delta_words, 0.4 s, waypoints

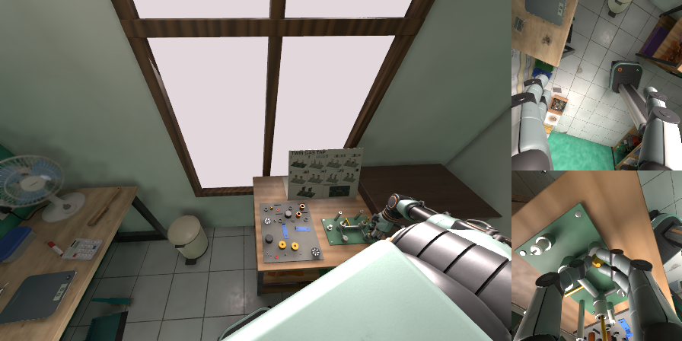R 550 799 349, -7 100 -7, -42 -9 -90, 4, tips 0 -13 145, 12 7 146, -12 9 146. L -554 340 26, 0 100 1, 90 -1 43, 126, tips 0 75 145, 12 -74 147, -12 -74 147. Base. Head -26 46. Camera 862, 0 72 70, 100 0 0

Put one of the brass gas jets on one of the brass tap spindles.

R left 2 down 6 near 1 tipaway 0 close 4t500512495i500492497m500490496 L right 0 tipaway 0 B500500500
